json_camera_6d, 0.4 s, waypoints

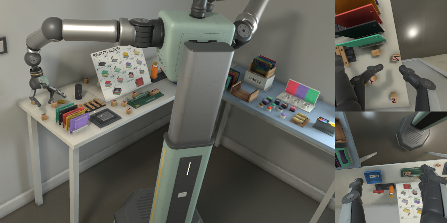R 175 -373 1940, -15 83 54, -65 33 -69, 126, tips 0 -75 145, 23 74 147, 0 74 147, -23 74 147. L -631 -47 1719, 7 89 46, -83 30 -47, 35, tips 0 27 145, 23 -102 129, 0 -26 147, -23 -103 129. Base. Camera 1074, 15 -83 -54
{"right": {"position": [0.175, -0.373, 1.940], "rotation": [0.747, 0.449, -0.490, -0.648, 0.328, -0.687], "gripper": 0.126, "thumb": [0.000, -0.075, 0.145], "index": [0.023, 0.074, 0.147], "middle": [0.000, 0.074, 0.147], "ring": [-0.023, 0.074, 0.147]}, "left": {"position": [-0.631, -0.047, 1.719], "rotation": [0.553, 0.346, -0.758, -0.830, 0.302, -0.468], "gripper": 0.035, "thumb": [0.000, 0.027, 0.145], "index": [0.023, -0.102, 0.129], "middle": [0.000, -0.026, 0.147], "ring": [-0.023, -0.103, 0.129]}, "base": [0.000, 0.000, 0.000]}

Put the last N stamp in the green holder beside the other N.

{"right": {"position": [0.175, -0.373, 1.940], "rotation": [0.747, 0.449, -0.490, -0.648, 0.328, -0.687], "gripper": 0.126, "thumb": [0.000, -0.075, 0.145], "index": [0.023, 0.074, 0.147], "middle": [0.000, 0.074, 0.147], "ring": [-0.023, 0.074, 0.147]}, "left": {"position": [-0.644, -0.031, 1.721], "rotation": [0.567, 0.343, -0.749, -0.821, 0.304, -0.483], "gripper": 0.035, "thumb": [0.000, 0.027, 0.145], "index": [0.023, -0.102, 0.129], "middle": [0.000, -0.026, 0.147], "ring": [-0.023, -0.103, 0.129]}, "base": [0.000, 0.000, 0.000]}
